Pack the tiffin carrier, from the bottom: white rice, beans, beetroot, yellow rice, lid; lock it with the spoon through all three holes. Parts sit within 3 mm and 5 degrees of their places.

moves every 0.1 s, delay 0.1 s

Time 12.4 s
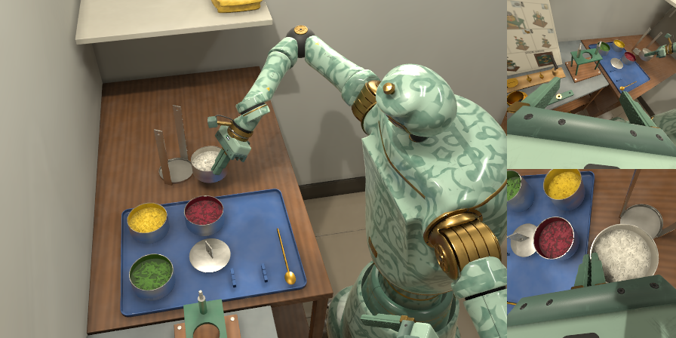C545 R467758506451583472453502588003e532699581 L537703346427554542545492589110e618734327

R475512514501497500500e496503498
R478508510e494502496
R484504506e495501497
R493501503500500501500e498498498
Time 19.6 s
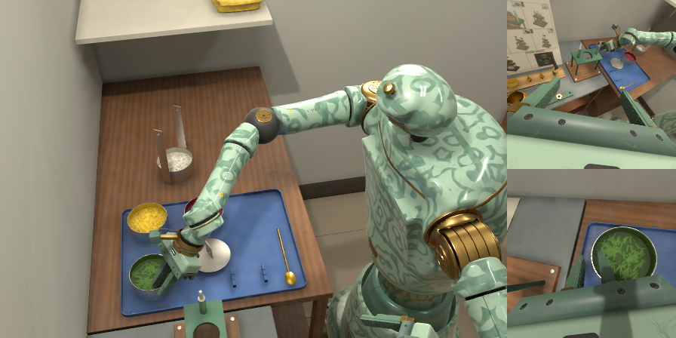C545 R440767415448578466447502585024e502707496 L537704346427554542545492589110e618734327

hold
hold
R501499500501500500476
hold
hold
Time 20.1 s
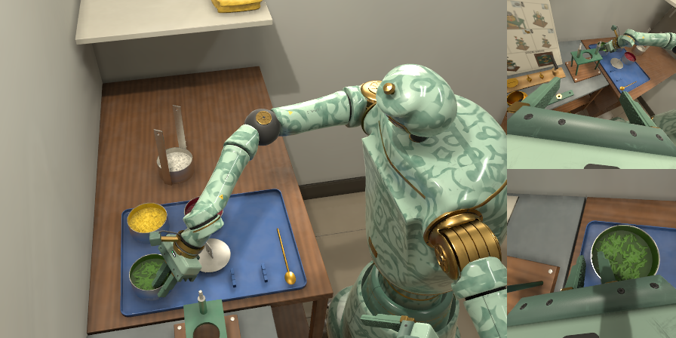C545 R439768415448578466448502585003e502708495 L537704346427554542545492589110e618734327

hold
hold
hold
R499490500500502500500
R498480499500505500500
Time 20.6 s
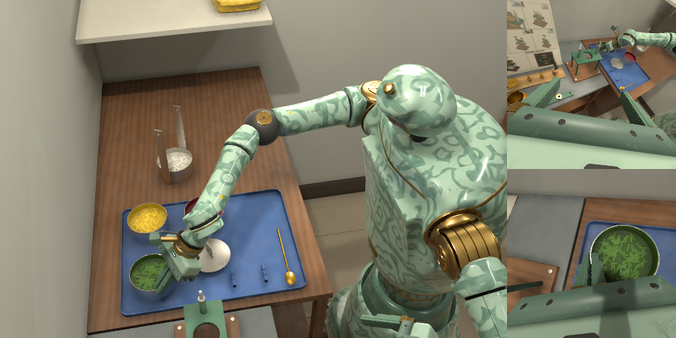C545 R439767415448579467449502586003e502707495 L537704346427554542545492589110e618734327

R497467499500508501500
R498460501500509501500
R499462507500508501500
R502470514500507501500
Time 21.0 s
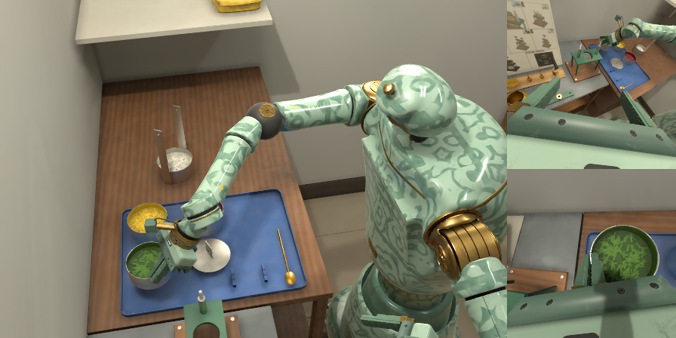C545 R438753415445579473458502591003e503701493 L537704346427554542545492589110e618734327

R506478525500506500500
R510485536500504500500
R513493545
R515498550
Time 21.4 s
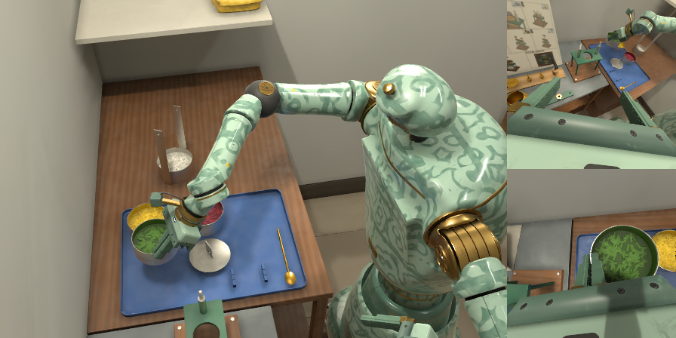C545 R442745430442578477465502594003e502690509 L537704346427554542546492589110e618734327

R517501551501500499500
R517502551
R517501550e509491550
R518502551e512493549
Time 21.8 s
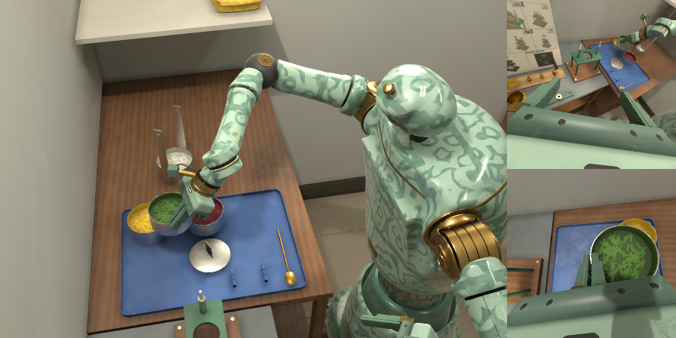C545 R449745452442578477465502594003e503686531 L537704346427554542546492589110e618734327

R518502551e515497550
R517502551e517500547
R517502550e520503547
R517502550e525505546
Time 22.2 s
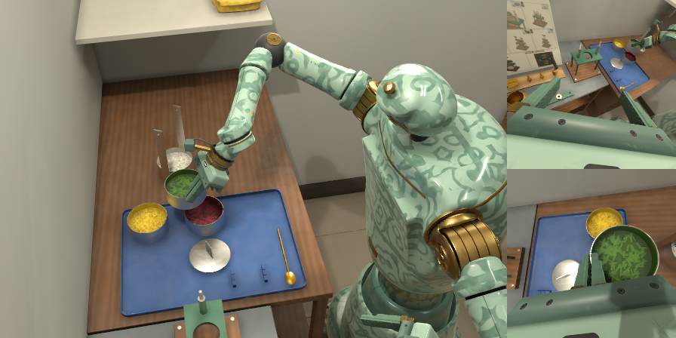C545 R457746474442578477465502594003e511686553 L537704346427554542545492589110e618734327

R516501551e529505546
R515502551
R509504549501500499500
R501506545
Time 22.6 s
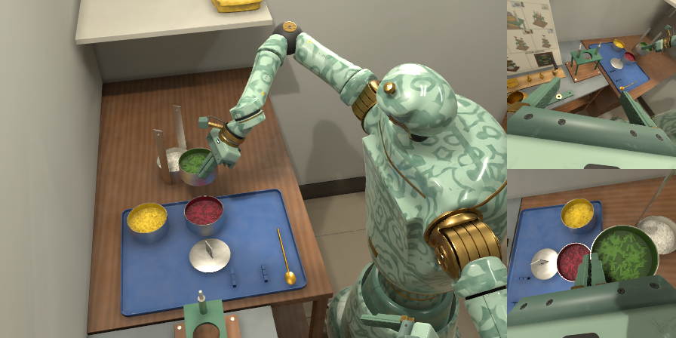C545 R462747496442578477465502594003e524690572 L537704346427554542546492589110e618734327

R491508537
R484508528
R483507517
R486504509
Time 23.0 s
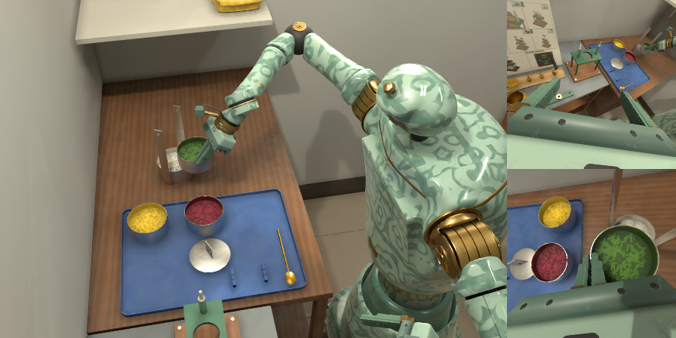C545 R456751509443579477465502594003e530695578 L537704346427554542545492589110e618734327

R492502504
R497500501
R500498500
hold
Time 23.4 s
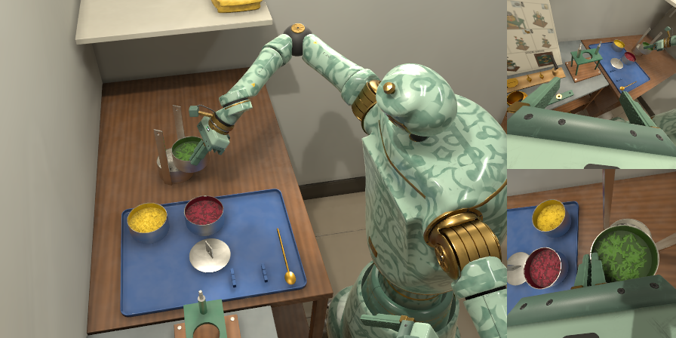C545 R454752509443579477465502594003e529695578 L537704346427554542545492589110e618733327

hold
hold
R493500503500500499500
R484501506
R479501508499501498500e492496493
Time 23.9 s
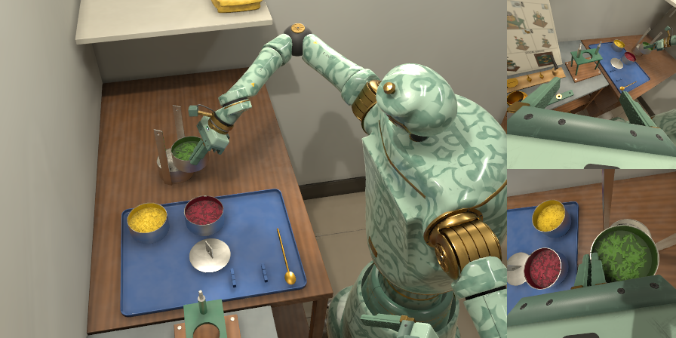C545 R451752510444579477465503594003e528695577 L537704346427554542545492589110e618733327

R479501508
R482500507500500499500
R487501506
R491501505
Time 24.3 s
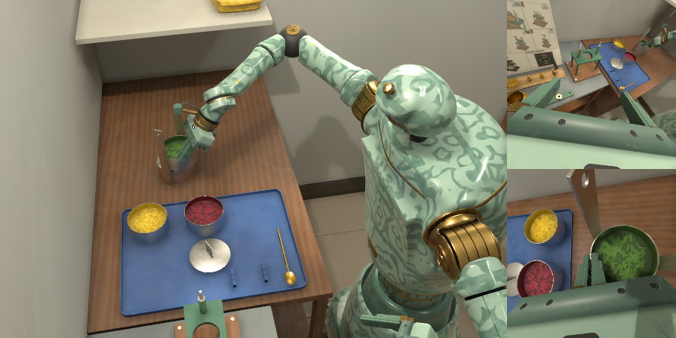C545 R443753513446580476466505594003e524695574 L537704346427554542545492589110e618734327

R494501503
R497502501501500501500
R499503500501500502500
R501503500502500504500
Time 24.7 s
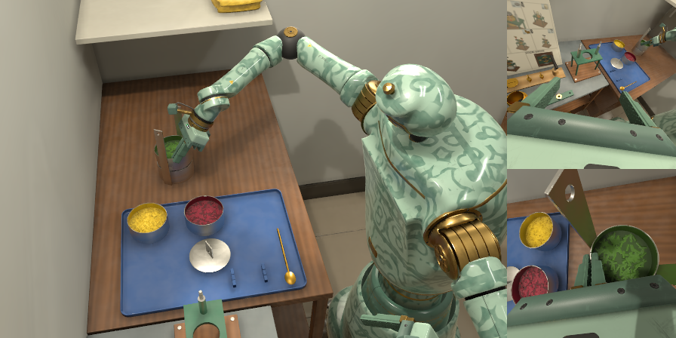C545 R440755514445580476466505594003e523695573 L537704346427554542545492589110e618734327

R502502500502500504500
R502501500501500503500
hold
hold
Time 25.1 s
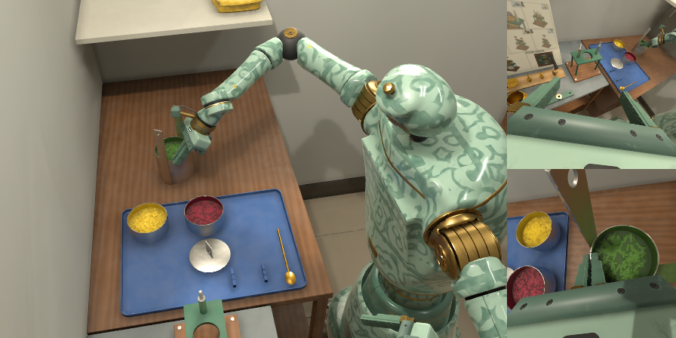C545 R440756514442578477466502594003e524696574 L537704346427554542545492589110e618734327

R501499500
hold
hold
R501500500500500500521
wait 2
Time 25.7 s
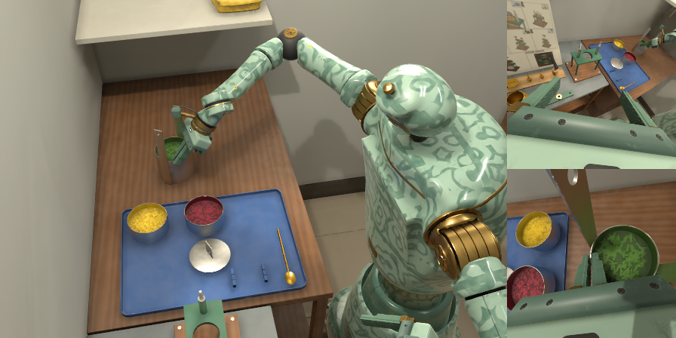C545 R440756514441578477466502594020e524696574 L537704346427554542545492589110e618734327

hold
R500495501
R500487500
R503482499
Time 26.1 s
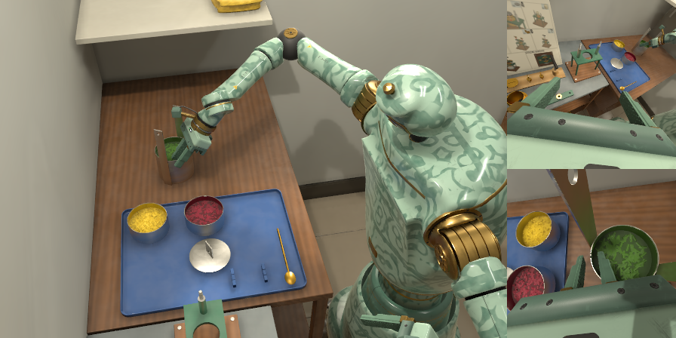C545 R440755514441578477466501594024e524695574 L537704346427554542545492589110e618734327

R507482498
R517484494
R528487489e511493506
R535490483
